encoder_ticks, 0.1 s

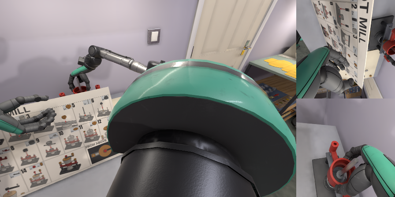R joints 41 68 -28 63 95 -63 -22, 526 -530 157, -3 23 -97, 99 11 0, 64, tips 15 6 124, 23 85 125, 6 85 125, -10 43 56, -22 42 51. L joints 82 -4 -75 66 103 -68 140, 420 -287 283, -27 -95 -17, 1 -18 98, 30, tips 15 -24 124, 21 -69 126, 4 -69 125, -12 -70 122, -28 -72 109. Torso joints 336. Base. Head -73 38. Camera 44 -84 565, 20 -76 -62, -96 -29 4
2511,2823,1726,2768,3130,1334,1793,64,15,6,124,23,85,125,6,85,125,-10,43,56,-22,42,51,2979,2001,1196,2800,3222,1276,3639,30,15,-24,124,21,-69,126,4,-69,125,-12,-70,122,-28,-72,109,336,0,0,2048,1214,2478

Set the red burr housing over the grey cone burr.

2500,2815,1727,2761,3132,1347,1783,49,18,38,119,22,67,123,6,70,122,-10,43,56,-22,42,51,2978,2004,1196,2804,3222,1276,3641,30,15,-24,124,21,-68,125,4,-69,125,-12,-70,122,-27,-72,109,336,0,0,2048,1215,2479
